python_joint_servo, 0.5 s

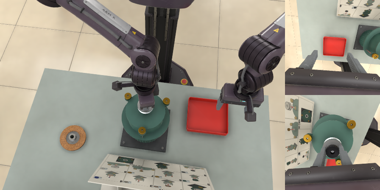R joints 113 5 -123 95 -58 20 71, 457 4 284, 0 0 -100, -95 -32 0, 34. L joints 131 53 -136 110 -71 18 -39, 459 296 348, 0 0 -100, 2 -100 0, 79. Torso joints 855. Base. Camera 842 75 1178, -42 -8 -90, -16 99 -2
right.servo_j([1.968, 0.093, -2.142, 1.663, -1.007, 0.343, 1.232])
right.gripper.move(0.034)
left.servo_j([2.290, 0.922, -2.380, 1.917, -1.239, 0.309, -0.678])
left.gripper.move(0.079)
torso.move(0.855)
base.move(0.000, 0.000, 0.000)

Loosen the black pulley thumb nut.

right.servo_j([2.085, 0.017, -2.285, 1.699, -0.817, 0.423, 0.229])
right.gripper.move(0.021)
left.servo_j([2.291, 0.922, -2.379, 1.918, -1.240, 0.309, -0.676])
